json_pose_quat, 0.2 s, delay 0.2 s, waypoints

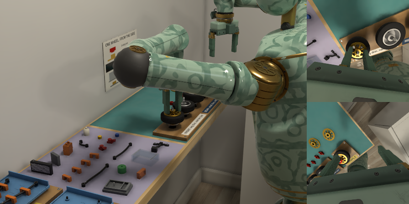R 485 -311 130, 0 0 -100, -32 -95 0, 109. L 392 193 75, 0 0 -100, -42 -91 0, 29. Camera -272 1196 558, 55 -75 -36, -81 -59 -1
{"right": {"position": [0.485, -0.311, 0.130], "rotation": [0.002, -0.987, 0.164, 0.002], "gripper": 0.109}, "left": {"position": [0.392, 0.193, 0.075], "rotation": [0.000, -0.976, 0.217, -0.001], "gripper": 0.029}}

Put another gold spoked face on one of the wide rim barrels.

{"right": {"position": [0.533, -0.264, 0.102], "rotation": [0.000, -0.987, 0.161, 0.000], "gripper": 0.029}, "left": {"position": [0.395, 0.197, 0.108], "rotation": [-0.004, -0.976, 0.219, 0.006]}}
